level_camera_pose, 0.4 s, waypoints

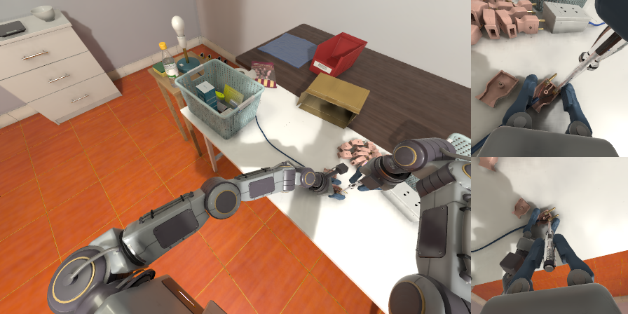R 364 438 164, 3 100 5, 59 2 -81, 12. L 366 544 180, 88 47 -8, -9 0 -100, 38. Base. Camera 559, 0 87 50, 100 0 0
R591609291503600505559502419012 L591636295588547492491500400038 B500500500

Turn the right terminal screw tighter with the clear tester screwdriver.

R591610291503600505559503419000 L591636295588547493492500400030
